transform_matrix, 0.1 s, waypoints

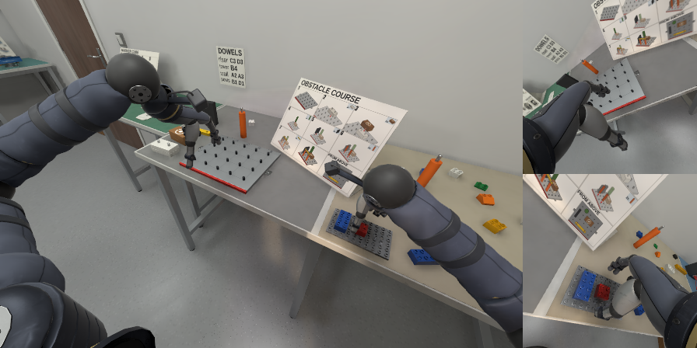R 533 -90 63, 0 1 -100, 95 -32 0, 82, tips 15 -2 124, 24 96 125, 7 95 125, -10 40 66, -21 39 60. L 471 331 202, 0 0 -100, -100 0 0, 96, tips 15 12 123, 23 -106 124, 6 -106 125, -10 -40 67, -21 -39 60. Base. Head 22 40. Camera 129 33 485, 71 29 -64, 37 -93 0
right matrix: 0.323 0.946 -0.001 0.533 0.946 -0.323 0.008 -0.090 0.007 -0.003 -1.000 0.063; gripper: 0.082; thumb: 0.015 -0.002 0.124; index: 0.024 0.096 0.125; middle: 0.007 0.095 0.125; ring: -0.010 0.040 0.066; little: -0.021 0.039 0.060
left matrix: 0.001 -1.000 -0.001 0.471 -1.000 -0.001 -0.001 0.331 0.001 0.001 -1.000 0.202; gripper: 0.096; thumb: 0.015 0.012 0.123; index: 0.023 -0.106 0.124; middle: 0.006 -0.106 0.125; ring: -0.010 -0.040 0.067; little: -0.021 -0.039 0.060
base: 0.000 0.000 0.000
head: 0.384 0.698

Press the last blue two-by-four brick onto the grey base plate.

right matrix: 0.556 0.831 -0.005 0.528 0.831 -0.556 0.006 -0.140 0.002 -0.007 -1.000 0.068; middle: 0.007 0.096 0.125; little: -0.021 0.039 0.059
left matrix: 0.001 -1.000 -0.001 0.471 -1.000 -0.001 0.000 0.329 0.000 0.001 -1.000 0.203
head: 0.371 0.698
